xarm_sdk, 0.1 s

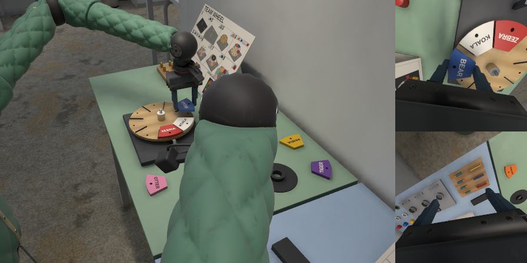R 598 -266 287, 0 0 -100, 11 99 0, 110. L 685 402 85, 0 0 -100, -99 -11 0, 56. Base. Camera 474 -559 706, 21 77 -60, 96 -26 -1
right.set_servo_cartesian([598.3, -266.1, 286.8, -180.0, -0.1, 173.6])
right.set_gripper_position(850)
left.set_servo_cartesian([685.2, 402.3, 85.1, 179.8, 0.1, -83.8])
left.set_gripper_position(436)
base.move(0.0, 0.0, 0.0)

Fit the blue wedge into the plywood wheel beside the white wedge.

right.set_servo_cartesian([598.3, -265.9, 286.9, -180.0, -0.1, 173.6])
left.set_servo_cartesian([685.5, 401.4, 85.5, 179.8, 0.0, -83.9])
left.set_gripper_position(360)
